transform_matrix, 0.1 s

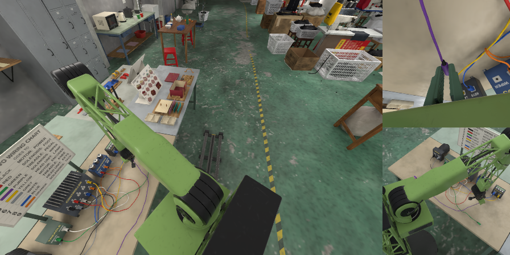R 687 -14 54, 33 -5 -94, 15 99 0, 12. Base. Camera -12 133 1062, 40 -52 -75, -79 -61 0
matrix: -0.931 0.146 0.335 0.687 0.137 0.989 -0.051 -0.014 -0.338 -0.001 -0.941 0.054; gripper: 0.012
base: 0.000 0.000 0.000

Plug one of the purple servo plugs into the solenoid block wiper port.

matrix: -0.937 -0.090 0.336 0.722 -0.085 0.996 0.029 0.029 -0.337 -0.002 -0.941 0.057; gripper: 0.000
